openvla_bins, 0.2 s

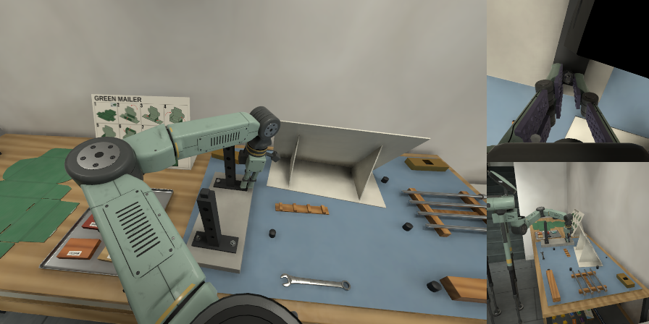R 12 71 666, -18 72 67, -13 -69 71, 13. Base. Camera 558, 0 -75 -66

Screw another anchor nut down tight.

128 129 127 113 189 185 24 128 128 128
